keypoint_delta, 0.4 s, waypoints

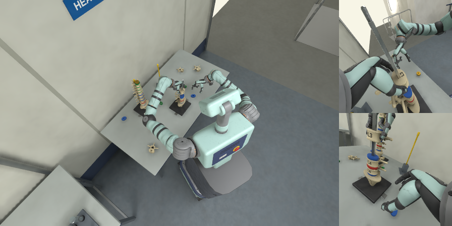R 181 1203 839, -25 87 -42, -89 -4 45, 41, tips 13 3 105, 12 76 105, 5 36 62. L 55 1103 769, 34 91 -24, -58 1 -81, 27, tips 13 -11 104, 13 -65 105, 5 -38 53. Base. Camera 2056, -3 89 46, 100 4 0

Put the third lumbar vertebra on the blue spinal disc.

R500500500t500500500i500500500m500500499 L500550499509500512492500488t501483497i502517497m500500500 B500500500
